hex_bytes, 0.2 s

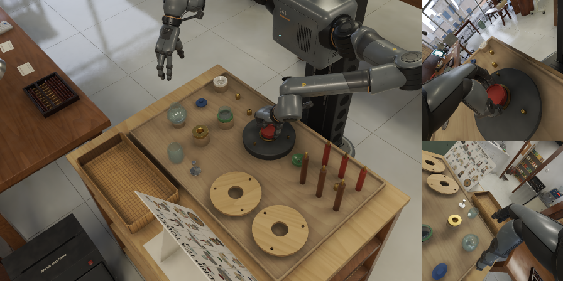R -211 902 1135, 0 100 0, -42 0 -91, 96, tips 17 -13 122, 29 106 123, 6 107 125, -13 40 67. L 109 1103 993, -1 100 1, 58 1 -82, 50, tips 16 -13 124, 26 -79 125, 6 -79 124, -13 -42 57. Base. Camera 1173, -7 75 65, 100 9 0

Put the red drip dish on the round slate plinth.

8008008008008008000008008008008008008008008008008008008008037F081F7DD82C800A35800800800800800800800800800800800800800800800
